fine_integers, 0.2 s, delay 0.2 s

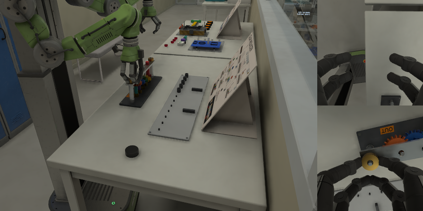R 300 -86 115, 0 0 -100, 35 94 0, 19, tips 17 -17 145, 18 18 145, -18 4 144, -18 -5 145. L 276 510 170, 0 0 -100, 98 -19 0, 59, tips 18 38 138, 18 -37 138, -18 -38 138, -18 38 138. Base. Camera 528 -1045 544, -12 86 -49, 99 12 -3
30015,-8635,11541,5614,30893,-11,1946,1738,-1709,14519,1842,1838,14538,-1842,394,14433,-1842,-453,14463,27595,50952,17044,-24230,-19986,23,5869,1829,3753,13772,1842,-3715,13779,-1842,-3790,13791,-1842,3790,13802,0,0,0

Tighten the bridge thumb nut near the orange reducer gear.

29947,-8734,11648,7418,30505,-21,502,1924,2414,11714,1742,-3638,9747,-1842,-4445,9268,-1842,4387,9295,27586,50998,17016,-24227,-19983,24,5888,1824,3847,13792,1842,-3758,13799,-1842,-3776,13795,-1842,3802,13794,-8,4,2
